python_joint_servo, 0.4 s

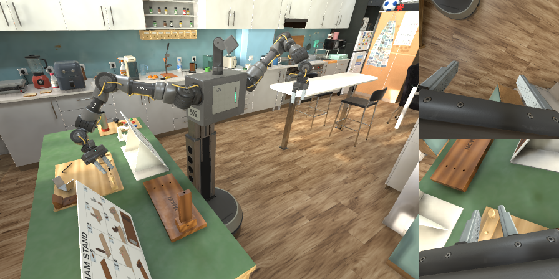R joints 60 128 -138 82 25 59 -119, 23 -705 982, 65 29 -70, 40 -92 0, 34. L joints -4 129 12 129 -67 33 142, 344 453 1190, 0 0 -100, 0 100 0, 110. Torso joints 794. Base. Camera 1025 -885 1638, -67 57 -48, 64 77 1
right.servo_j([1.054, 2.229, -2.414, 1.435, 0.442, 1.030, -2.072])
right.gripper.move(0.034)
left.servo_j([-0.074, 2.259, 0.214, 2.247, -1.170, 0.585, 2.472])
left.gripper.move(0.110)
torso.move(0.794)
base.move(0.000, 0.000, 0.000)

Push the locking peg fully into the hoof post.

right.servo_j([1.079, 2.207, -2.448, 1.405, 0.440, 1.035, -2.092])
left.servo_j([-0.075, 2.259, 0.215, 2.247, -1.169, 0.584, 2.473])
